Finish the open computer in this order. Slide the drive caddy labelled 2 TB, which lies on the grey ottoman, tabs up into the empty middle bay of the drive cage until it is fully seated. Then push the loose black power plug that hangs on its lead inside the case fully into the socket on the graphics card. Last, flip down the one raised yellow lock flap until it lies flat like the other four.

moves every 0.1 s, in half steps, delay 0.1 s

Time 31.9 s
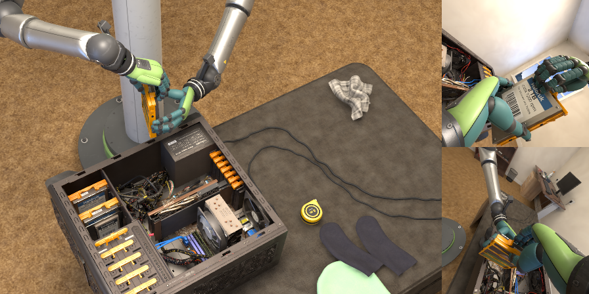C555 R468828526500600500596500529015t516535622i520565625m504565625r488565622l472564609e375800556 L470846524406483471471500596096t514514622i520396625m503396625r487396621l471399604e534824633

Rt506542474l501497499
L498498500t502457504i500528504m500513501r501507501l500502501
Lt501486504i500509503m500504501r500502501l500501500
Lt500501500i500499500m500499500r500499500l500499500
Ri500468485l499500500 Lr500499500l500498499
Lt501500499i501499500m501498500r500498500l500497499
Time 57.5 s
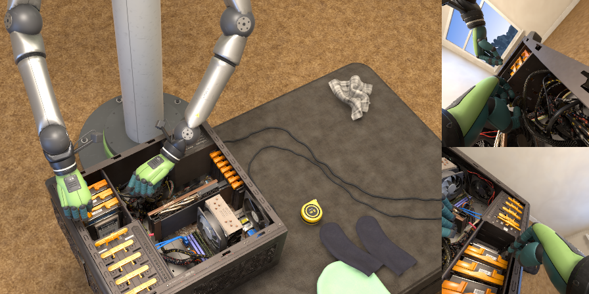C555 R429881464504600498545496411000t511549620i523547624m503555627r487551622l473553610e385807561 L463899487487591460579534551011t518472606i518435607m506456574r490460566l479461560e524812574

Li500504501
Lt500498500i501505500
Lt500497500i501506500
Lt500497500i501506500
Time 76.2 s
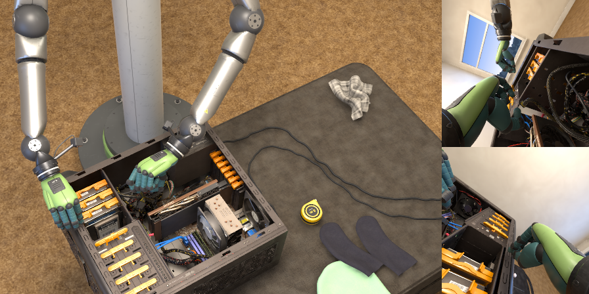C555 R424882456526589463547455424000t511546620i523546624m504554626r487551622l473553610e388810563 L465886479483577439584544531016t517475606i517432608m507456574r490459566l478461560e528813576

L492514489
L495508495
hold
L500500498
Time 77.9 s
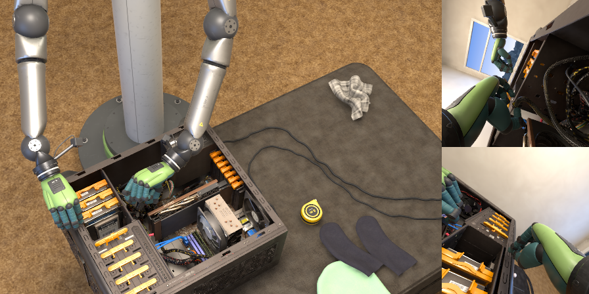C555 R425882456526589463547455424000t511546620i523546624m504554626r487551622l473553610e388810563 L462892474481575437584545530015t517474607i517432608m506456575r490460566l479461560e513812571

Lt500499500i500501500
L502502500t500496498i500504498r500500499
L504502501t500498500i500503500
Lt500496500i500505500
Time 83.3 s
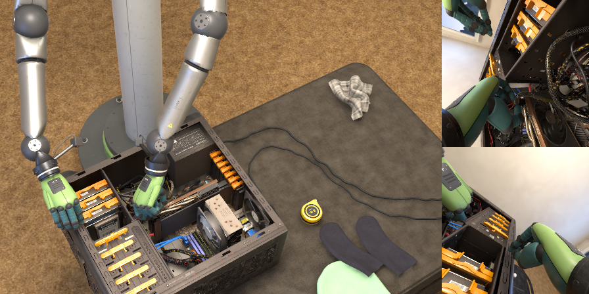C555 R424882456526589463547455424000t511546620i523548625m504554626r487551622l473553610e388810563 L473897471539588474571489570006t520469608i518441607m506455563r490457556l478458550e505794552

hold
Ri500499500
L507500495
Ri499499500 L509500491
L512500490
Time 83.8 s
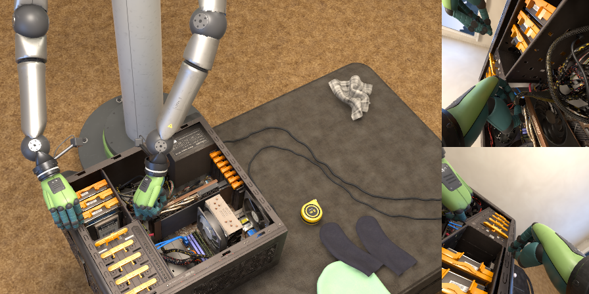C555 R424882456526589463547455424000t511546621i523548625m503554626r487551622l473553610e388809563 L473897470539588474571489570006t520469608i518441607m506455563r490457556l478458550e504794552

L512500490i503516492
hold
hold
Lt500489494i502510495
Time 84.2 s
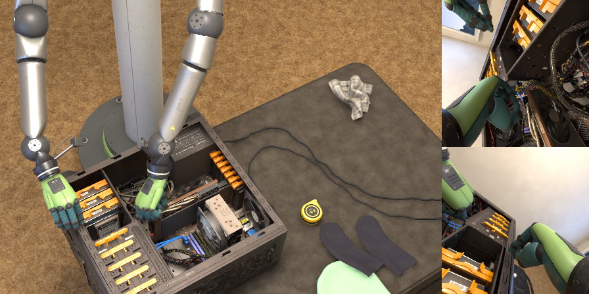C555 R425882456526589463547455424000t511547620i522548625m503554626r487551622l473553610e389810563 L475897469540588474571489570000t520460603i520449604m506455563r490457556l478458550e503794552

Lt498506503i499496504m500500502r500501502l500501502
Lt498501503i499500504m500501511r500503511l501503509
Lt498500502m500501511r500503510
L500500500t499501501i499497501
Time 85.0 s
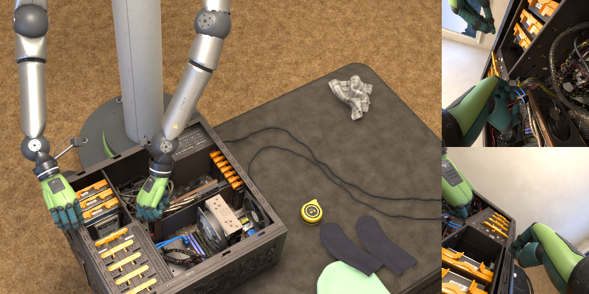C555 R424882456526589463547455424000t511547620i522548625m503554626r487551622l473553610e388810564 L475894470534589470575494566010t517471607i518435608m507456574r490460566l479461559e515791551

L494466523486524522500t500503499
L494476527486524522500t500501499
L491482529484524522500
L489486529484526524500
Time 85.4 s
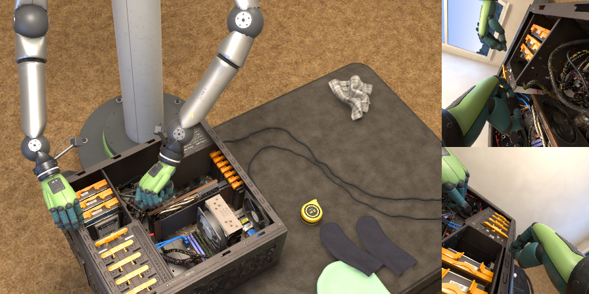C555 R424882456526589463547455424000t511546620i522548625m503554626r487551622l473553610e388810563 L473887474513589457584513552017t517476606i517430608m507456574r490460566l479461559e533796559

L491490531482526523500
L491492531482524521500
L493494529482522521500
L492494527484522522500
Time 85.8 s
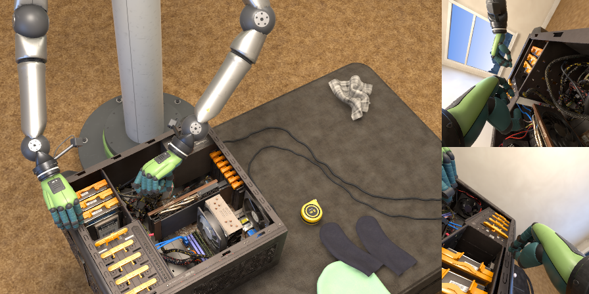C555 R425882456526589463547455424000t511546620i522548625m503554626r487551622l473553610e388810563 L470883480490583445589533533017t517476606i517430608m507456574r490460566l479461559e538806572

L494496525487520520500
L495494521487518516500
L495496515490514513500
L494496513492510511500
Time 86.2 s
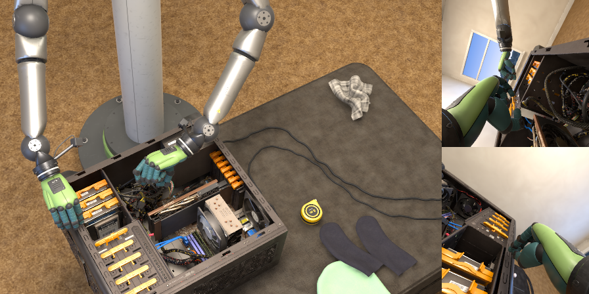C555 R424882456526589463547455424000t511546620i522548625m503554626r487551622l473553610e388810563 L468882484471574440587547516017t517476606i517430608m507456574r490460566l479461559e537810576

L497498508495506507500
hold
hold
hold
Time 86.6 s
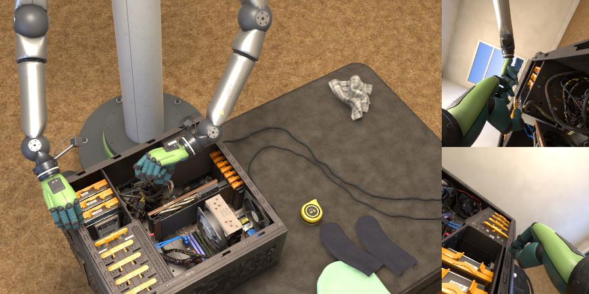C555 R424882456526589463547455424000t511546620i522548625m503554626r487551622l473553610e388810563 L468881486466571439585551511017t517476606i517430608m507456574r490460566l479461559e536810577

Lt500501502i499498503
Lt501508511i498490512
Lt501521517i498476516
Lt500530514i499470511
Lt500528505i500480504
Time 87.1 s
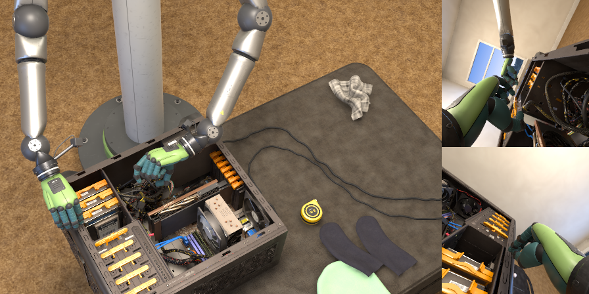C555 R424882456526589463547455424000t511546620i522548625m503554626r487551622l473553610e388810563 L468882486466571439585551511042t518490621i514411624m507456574r490460566l479461559e536810577

Lt498516500i501490499
Lt498506499i501497499
hold
Lt499498500i500501500
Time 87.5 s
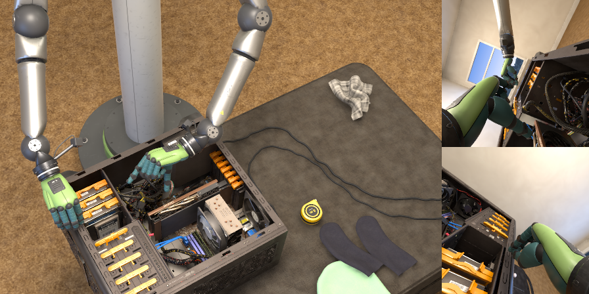C555 R424882456526589463547455424000t511546620i522548625m503554626r487551622l473553610e388810563 L468882486466571439585551511070t516512623i515397625m507456574r490460566l479461559e536810577

L498500500t499493501i499505501
L498502498t500488501i500510500
L498504498t500485501i500508500
L498504498t500488500i500506499
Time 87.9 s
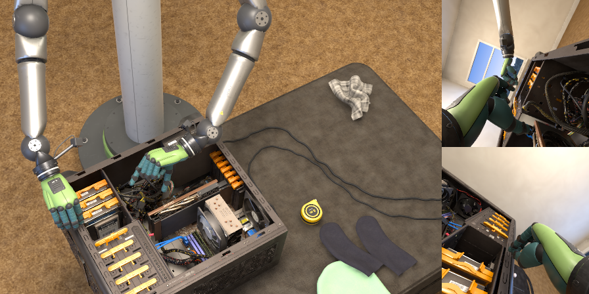C555 R424882456526589463547455424000t511546620i522548625m503554626r487551622l473553610e388810563 L467882485466571439585551511052t515499625i515409626m507456574r490460566l479461559e536810577

L498502498t500488500i500507499
L499502496t500488500i500510500
Rt501500501 L499504496t500489500i500511500
L498504498t500490500i500512500
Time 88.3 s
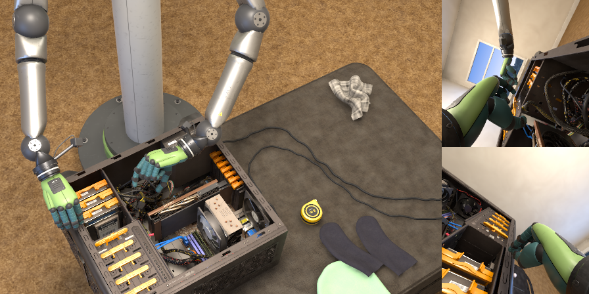C555 R424882456526589463547455424000t511546620i522548625m503554626r487551622l473553610e388810563 L467883485466571439585551511032t515485625i515419626m507456574r490460566l479461559e534811576

L498502498t500491500i500512500
L499502496t500498499i500505499
L499504496t500502500i500502500
L498504498t500498500i500502500
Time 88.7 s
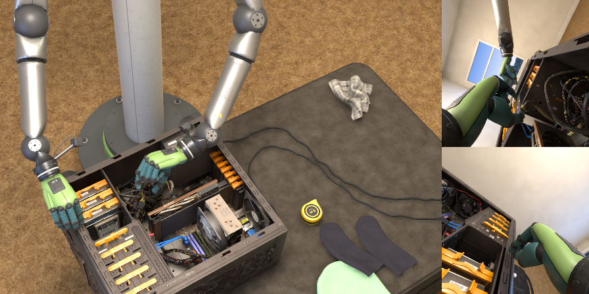C555 R424882456526589463547455424000t511547621i522549625m503554626r487551622l473553610e388810563 L467883484466571439585551511022t515479624i515429625m507456574r490460566l479461559e533811575

L498502498t500490498i501510498m500500499r500500499l500500499
L499502496t500499500i500501500m499500500r500500499l501500500
L499504496t500498500i500502500r500500501l500500501
Lt500502501i499496501m500500501r500500501l500500501
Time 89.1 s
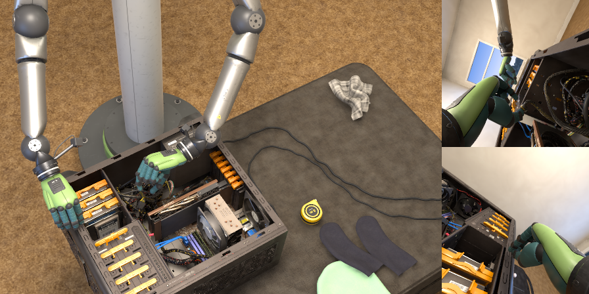C555 R424882456526589463547455424000t511547621i522549625m503554626r487551622l473553610e388810563 L466884483466571439585551511016t515475624i516433625m506456574r490460566l479461560e531811575

L498502498
Rt501499500 L498504498
L498504498
L498502498
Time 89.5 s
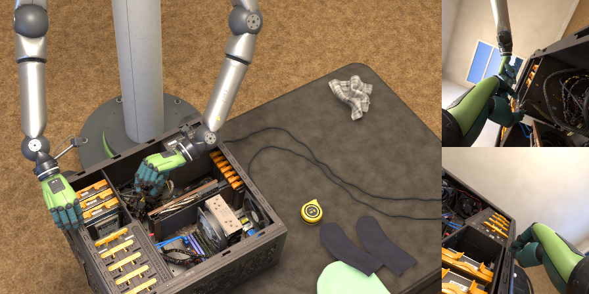C555 R424882456526589463547455424000t511546620i522549625m503554626r487551622l473553610e388810563 L466885483466571439585551511017t515476624i515431625m506456574r490460566l479461560e530811574

L499502496
L499504496
hold
hold
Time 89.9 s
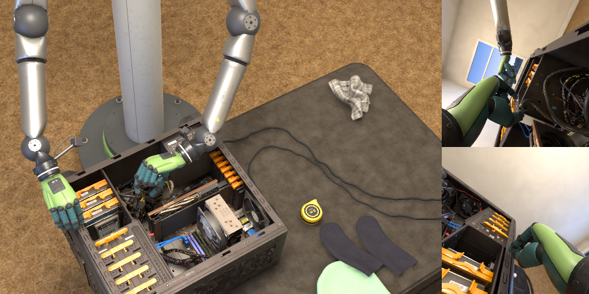C555 R424882456526589463547455424000t511546620i522548625m503554626r487551622l473553610e388810563 L466885482466571439585551511017t515476624i515431625m506456574r490460566l479461560e528811573

hold
L501504496t500499500i500501500
L499508492t501491498i501508498m500500499r500500499l500500499
L496510489t500497500i500502500m499500500r500500499l501500500
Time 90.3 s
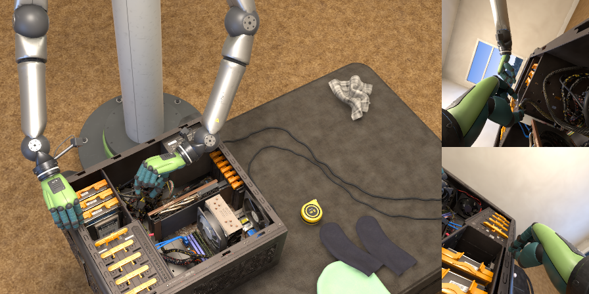C555 R424882456526589463547455424000t511546620i522548625m503554626r487551622l473553610e388810563 L465886482466571439585551511014t515473624i515433625m506456574r490460566l479461560e526811572

L498510489t500492498i501507498m500500499l500500499
L498508489t501484495i502516495m500500497r500500497l500500498
L497508491t500498500i500502500m501500500r500500501l500500501
Lt499508502i498493502m500500502l500500501
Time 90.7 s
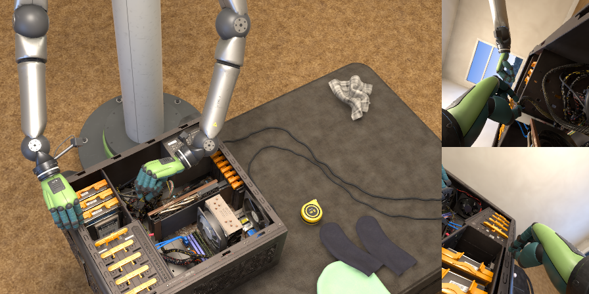C555 R424882456526589463547455424000t511546620i522548625m503554626r487551622l473553610e388810563 L465888479466571439585551511000t515464622i516442623m507457573r490460565l479461559e520810569

L498502498t499512503i498488503m500500502r500500502
Lt500509502i499494501
Lt500503501
Lt500495500i500502500
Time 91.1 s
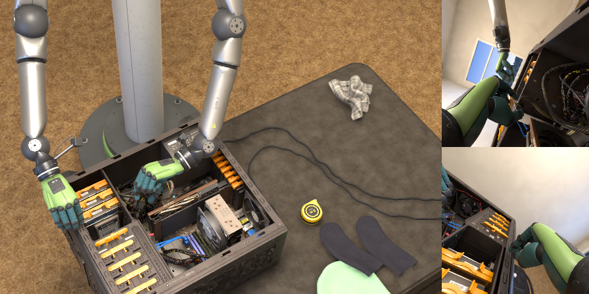C555 R424882456526589463547455424000t511546620i522548625m503554626r487551622l473553610e388810563 L465889479466571439585551511015t515474625i515433625m506456574r490460566l478461560e519810569

Lt500492499i500504500
Li500504500
Lt500495500i500504500
Li500504500
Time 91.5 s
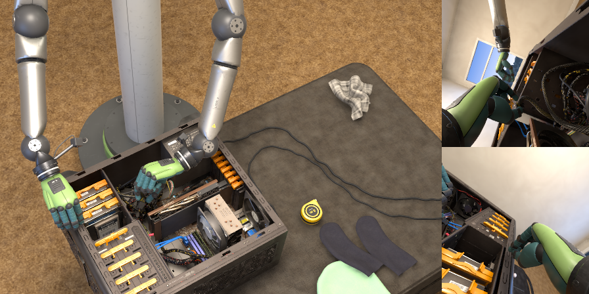C555 R424882456526589463547455424000t511546620i522548625m503554626r487551622l473553610e388810563 L465889479466571439585551512005t515467624i515437625m507457574r490460566l478461560e519810569

Lt500497500i500504500
Lt500496500i501505500
Lt500496500i501505500
Lt500495500i501505500
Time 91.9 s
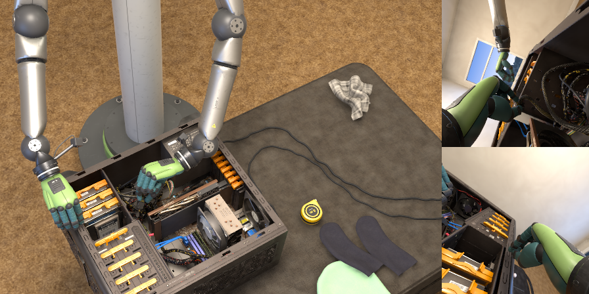C555 R424882456526589463547455424000t511546620i522548625m503554626r487551622l473553610e388810563 L465889479466571439585551512000t515464625i516443626m506457574r490460566l478461560e519810569

Lt500495500i501505500
Lt500493500i500500499
Lt500491499i500500499
Lt500488496i501512496
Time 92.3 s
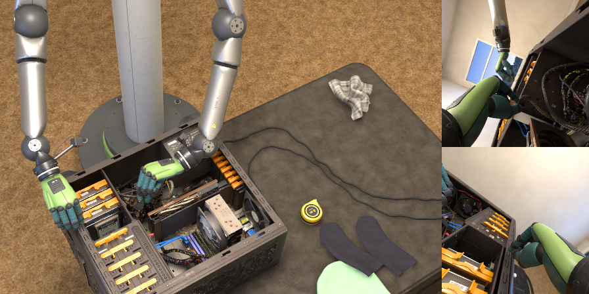C555 R424882456526589463547455424000t511546620i522548625m503554626r487551622l473553610e388810563 L465889479466571439585551512000t515461626i516442626m506457574r490460566l478461560e519810569

L500498500t503472487i505530488m500500497r500500497l501500498
Lt505458475i509542475
Lt507453470i510543470m500500497r500500497l501500497
Lm500500497r500500498
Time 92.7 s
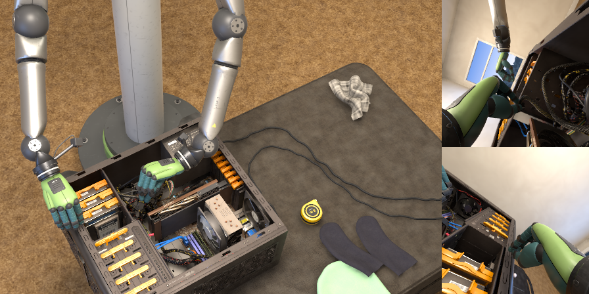C555 R424882456526589463547455424000t511546620i522548625m503554626r487551622l473553610e388810563 L465889479466571439585551512000t515460625i517448625m506457571r490460563l479461557e519810569

Lt506460477i508536477m500500498
Lt503484491i503514492m500500501r500500501l500500501
Lt501508499i499491500m500500504r500500502l500500503
Lt500513500i498484501m500500505r500500502
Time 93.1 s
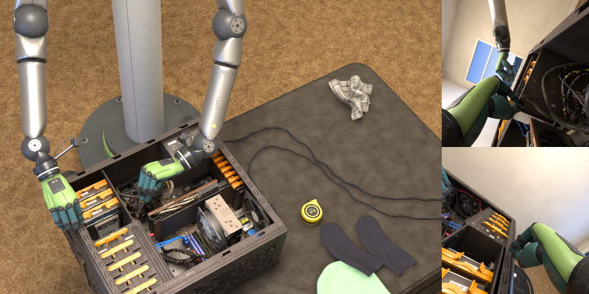C555 R424882456526589463547455424000t511546620i522548625m503554626r487551622l473553610e388810563 L465888479466571439585551511000t517463624i517446624m507457571r490460564l479461558e519810569

Lt498514500i498483501r500500502
Lt499510500i498489500r500500502l500500501
Lt500503500i500498500
hold
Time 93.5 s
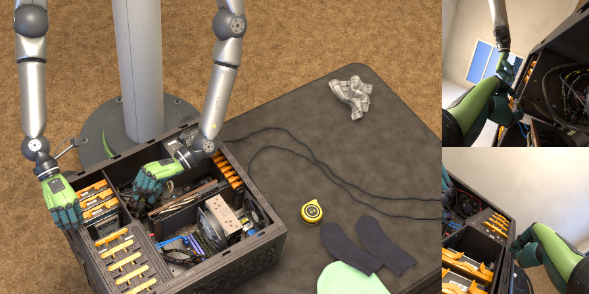C555 R424882456526589463547455424000t511546620i522548625m503554626r487551622l473553610e388810563 L465888479466571439585551511017t515475624i515431625m507457575r490460566l479461560e519810569

Li500502500
Lt500499500
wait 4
L498502498500498498500
L497504495501498496500
L495506495501498496500
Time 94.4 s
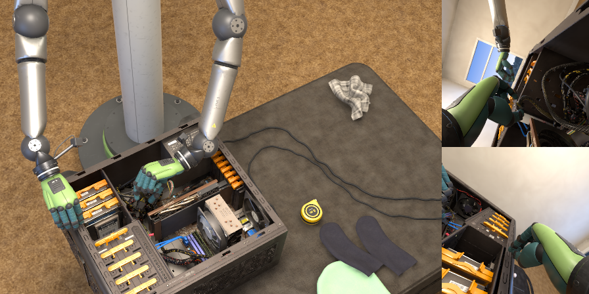C555 R424882456526589463547455424000t511546620i522548625m503554626r487551622l473553610e388810563 L465889479467572439586550512015t515474624i515432625m507457575r490460566l479461560e519810569

L495506493499496496500
L493504495499496496500
L495504495
L497504495500498498500
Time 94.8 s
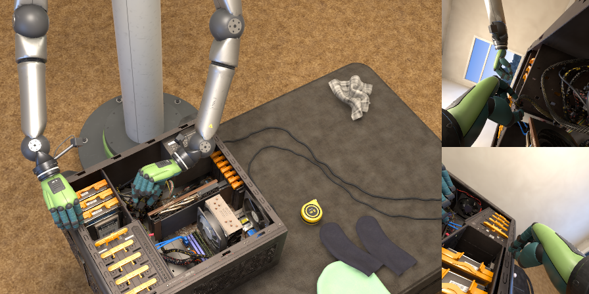C555 R425882456526589463547455424000t511546620i522548625m503554626r487551622l473553610e388810563 L464890478471573438587547514015t515474624i515432625m507457575r490460566l479461560e516810568

L498502498
hold
hold
Li500501500
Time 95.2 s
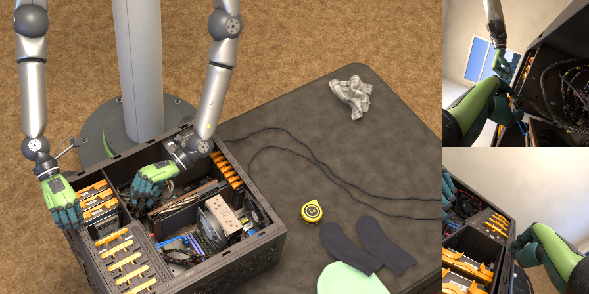C555 R424882456526589463547455424000t511546620i522548625m503554626r487551622l473553610e388810563 L463890477471573438587547515015t515474624i515432625m507457575r490460566l479461560e516810568

Lt500496500i500505500
hold
Lt500496500i500505500
Lt500496500i501505500
Li501505500
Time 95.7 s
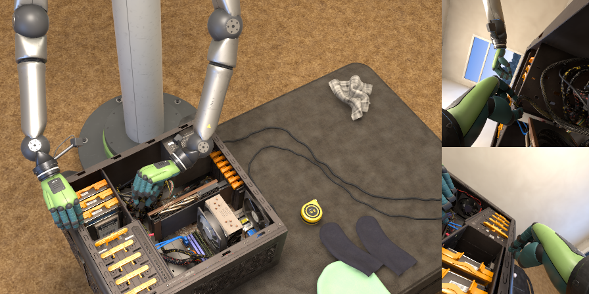C555 R424882456526589463547455424000t511546620i522548625m503554626r487551622l473553610e388810564 L463890477471573438587547515008t515470624i515438626m507457575r490460566l479461560e516810568

Lt500499500i500503500
Lt502479492i504521491m500500498r500499498l500500498
Lt505462481i508537479m500500497r500500497
Lt507454472i510544469m500500497r500500497l501500497
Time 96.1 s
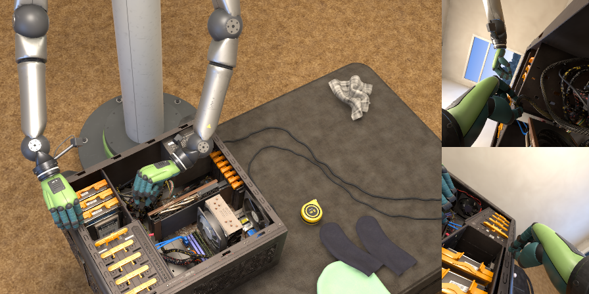C555 R424882456526589463547455424000t511546620i522548625m503554626r487551622l473553610e388810563 L463890477471573438587547515004t516467624i517441625m507456573r490460564l479461558e516810568

Lm500500497r500500497
Lt507455472i510544469m500500497r500500497l501499497
Lt507457473i511546468m500500497r500500497
Lt507458475m500500497r500500497l500500498
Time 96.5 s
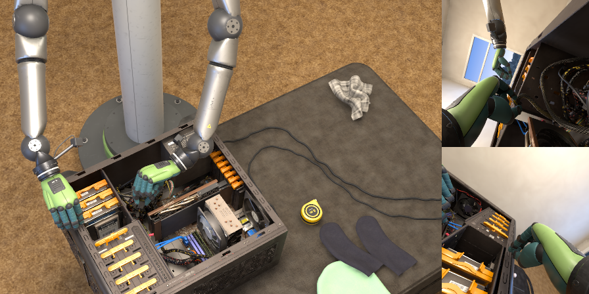C555 R424882456526589463547455424000t511546620i522548625m503554626r487551622l473553610e388810563 L464891478471573438587547515002t515464623i516438625m507456569r490460560l479460555e516810568

Lm500500497r500500497l500500498
hold
Lm500500497r500499498l500499498
hold
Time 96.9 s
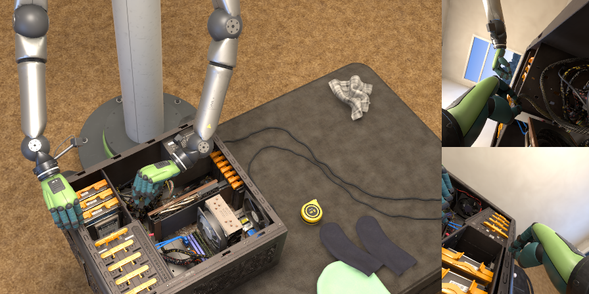C555 R424882456526589463547455424000t511546620i522548625m503554626r487551622l473553610e388810563 L464891478471573438587547515002t515464623i516438625m507456566r491460558l479460553e516810568

L498498498
Lm500499498r499499499l500499499
hold
hold
L503498496507494493500r500498499
